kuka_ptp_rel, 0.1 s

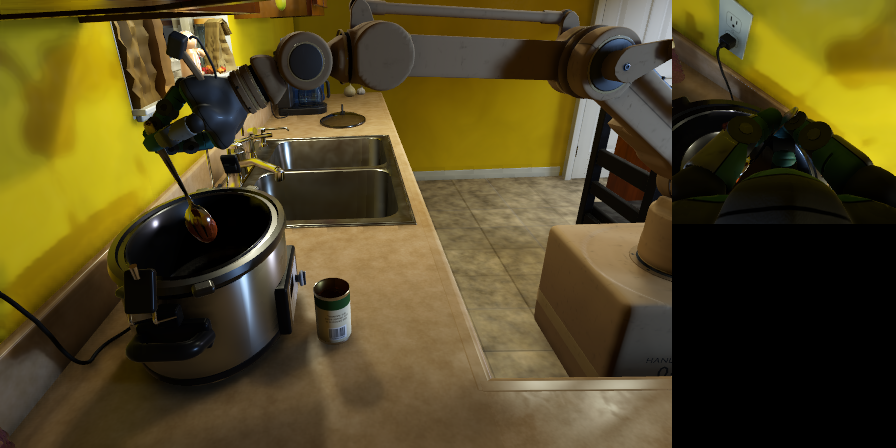R joints 78 53 85 1 23 90, 231 -905 312, 20 -90 -39, -98 -21 -2, 0, tips 0 -13 120, 8 5 119, -8 5 119. Torso joints 68. Camera 794 -643 446, -90 -5 -43, -3 100 -5

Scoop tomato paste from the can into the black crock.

PTP_REL {A1 1.41, A2 -0.10, A3 0.66, A4 5.44, A5 -0.14, A6 1.74}
GRIP(0.0)
